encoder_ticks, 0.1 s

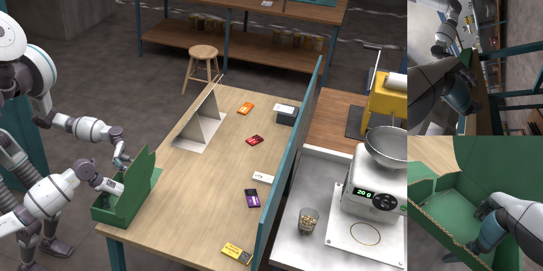R joints 57 34 -50 121 22 -82 44, 629 -44 803, 0 1 -100, 96 26 0, 73, tips 20 11 153, 30 105 155, 6 105 154. L joints 0 19 13 114 108 -50 -155, 530 258 741, 94 -19 -28, 11 96 -27, 45, tips 22 -25 153, 30 -91 155, 6 -91 154. Torso joints 441. Base. Camera 1396 -1086 2135, -27 75 -60, 93 36 3
2699,2439,1483,3427,2300,1113,2548,73,20,11,153,30,105,155,6,105,154,2053,2263,2192,3341,3278,1479,288,45,22,-25,153,30,-91,155,6,-91,154,441,0,0,2048

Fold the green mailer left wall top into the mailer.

2691,2442,1480,3426,2287,1127,2551,74,21,11,153,30,105,155,6,106,154,2080,2272,2183,3327,3268,1485,307,45,22,-25,153,30,-91,155,6,-91,154,441,0,0,2048
